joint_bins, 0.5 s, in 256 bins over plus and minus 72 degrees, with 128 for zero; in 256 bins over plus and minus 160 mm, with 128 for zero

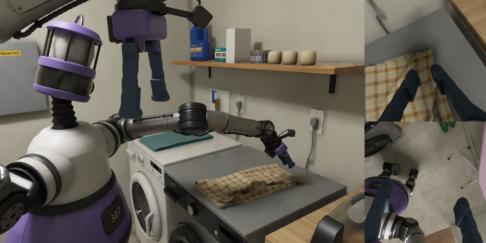R joints 161 26 -131 67 -35 115 -150, 408 -261 508, 0 0 -100, 0 -100 0, 100. L joints 105 -12 120 66 79 35 -22, 707 485 106, 53 34 -78, 54 -84 1, 20. Torso joints 196. Camera 563 -624 582, -26 93 -26, 97 26 -3

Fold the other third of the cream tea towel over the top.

128 128 128 128 128 128 128 255 135 130 135 135 130 135 97 59 128
